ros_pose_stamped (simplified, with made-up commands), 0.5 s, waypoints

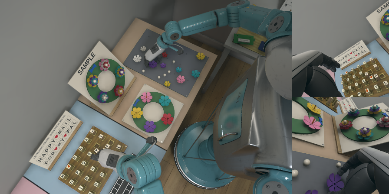R 476 -271 25, 0 0 -100, 78 63 0, 26, tips 15 18 125, 15 73 126, 6 43 72. L 473 250 303, 0 0 -100, -100 0 0, 96, tips 15 12 123, 21 -106 124, 4 -106 125. Base. Camera 344 286 1092, 11 -33 -94, -97 -25 -2
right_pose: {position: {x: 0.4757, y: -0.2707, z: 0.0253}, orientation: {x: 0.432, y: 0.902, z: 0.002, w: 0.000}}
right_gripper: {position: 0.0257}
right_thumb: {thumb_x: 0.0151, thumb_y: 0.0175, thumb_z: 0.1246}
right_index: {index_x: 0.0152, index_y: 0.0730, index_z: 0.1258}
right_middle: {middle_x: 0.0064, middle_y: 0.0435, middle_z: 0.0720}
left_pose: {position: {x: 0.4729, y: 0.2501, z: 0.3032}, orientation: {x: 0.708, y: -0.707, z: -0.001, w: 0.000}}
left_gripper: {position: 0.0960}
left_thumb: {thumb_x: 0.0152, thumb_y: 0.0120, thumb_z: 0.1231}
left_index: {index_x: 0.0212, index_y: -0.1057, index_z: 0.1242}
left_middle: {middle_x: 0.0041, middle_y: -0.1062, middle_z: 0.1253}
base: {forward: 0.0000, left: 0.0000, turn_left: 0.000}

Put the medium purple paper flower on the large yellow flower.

right_pose: {position: {x: 0.4784, y: -0.1942, z: 0.0638}, orientation: {x: 0.483, y: 0.876, z: 0.001, w: 0.001}}
right_gripper: {position: 0.0100}
right_thumb: {thumb_x: 0.0150, thumb_y: 0.0208, thumb_z: 0.1240}
right_index: {index_x: 0.0152, index_y: 0.0699, index_z: 0.1252}
right_middle: {middle_x: 0.0064, middle_y: 0.0435, middle_z: 0.0701}
left_pose: {position: {x: 0.4727, y: 0.2498, z: 0.3033}, orientation: {x: 0.708, y: -0.707, z: 0.000, w: 0.000}}
